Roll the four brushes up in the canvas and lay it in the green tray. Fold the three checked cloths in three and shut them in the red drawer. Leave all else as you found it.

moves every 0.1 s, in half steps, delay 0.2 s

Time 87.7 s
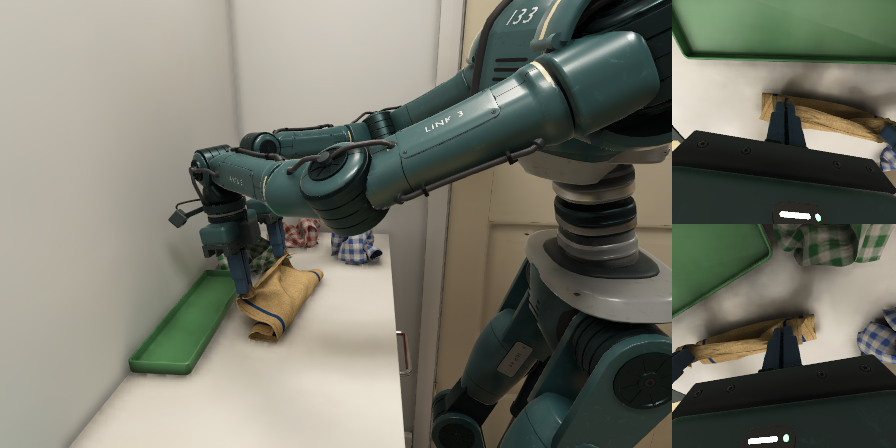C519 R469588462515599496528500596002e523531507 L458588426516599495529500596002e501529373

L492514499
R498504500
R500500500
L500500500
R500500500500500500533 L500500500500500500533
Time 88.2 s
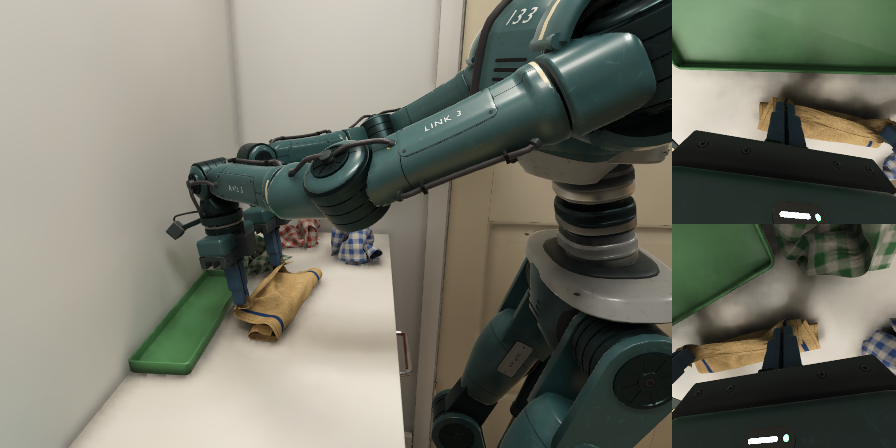C519 R468592463515599496528500596002e522532505 L457592426516599495529500596002e502529376

hold
R500500500 L500500500
hold
hold
hold
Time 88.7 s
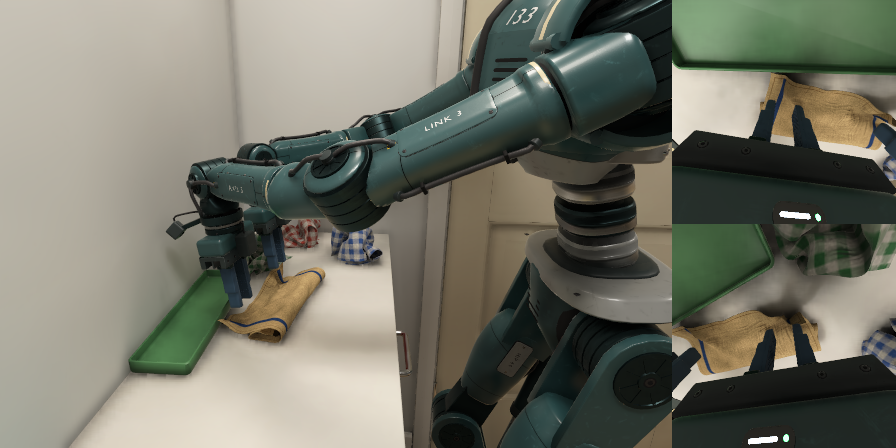C519 R468592463515599496528500596025e522532505 L457592426516599495529500596025e502529376

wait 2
R504496498500500502500 L504498498500500502500
R510490499501500506500 L510494499501500506500
R516486498503500510500 L516488496503500510500
R521484494505500515500 L521482492505500515500
R525484492506500519500 L525482490504500518500
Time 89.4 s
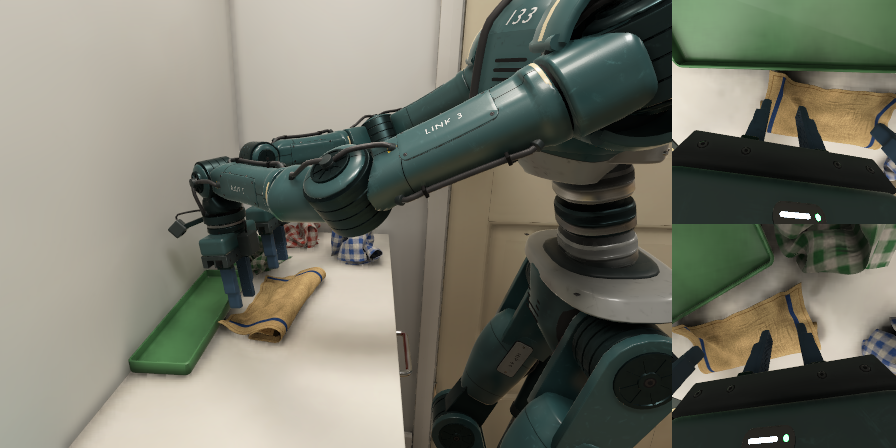C519 R469591462513599496528500596035e523533507 L458592426513599496529500596035e502531373

R527486493506500521500 L527486491506500521500
R529492493506500521500 L527492491506500521500e511518443
R527494493506500519500 L527494493506500519500
R519496494505500515500 L522496496505500515500
R515498495503500510500 L516498498503500510500
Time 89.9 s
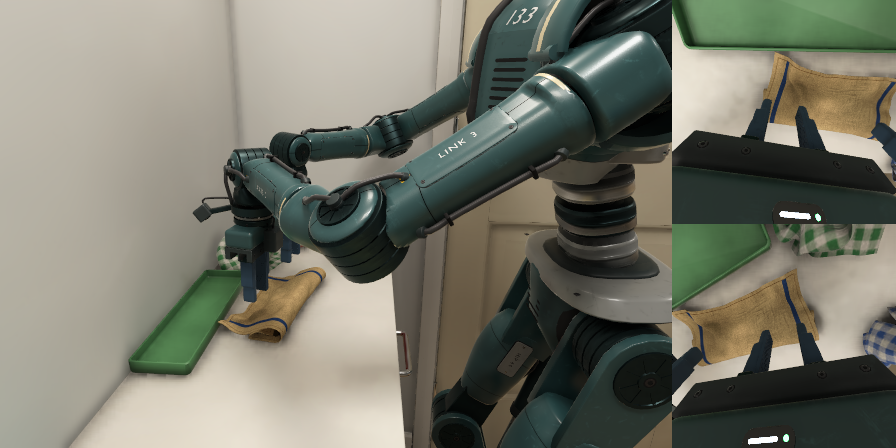C519 R476587461495600501528500596035e529534514 L465588423495600501528501596035e505537357

hold
hold
hold
hold
R500500502500494500540 L500500498500506500540
